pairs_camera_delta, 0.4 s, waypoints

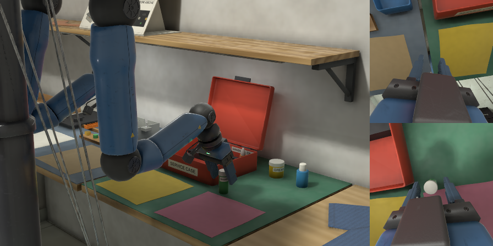R 116 159 1685, 31 80 51, 68 19 -70, 61. L -206 48 1853, 22 91 35, 40 24 -88, 40. Base. Camera 1425, 0 -97 -26

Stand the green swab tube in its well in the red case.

R: position x=+2 y=+5 z=+3 rotation rx=+0.1 ry=+0.0 rz=-0.1 grip=-35 | L: position x=+0 y=+0 z=+0 | base forward=+0 left=+0 turn_left=+0.0
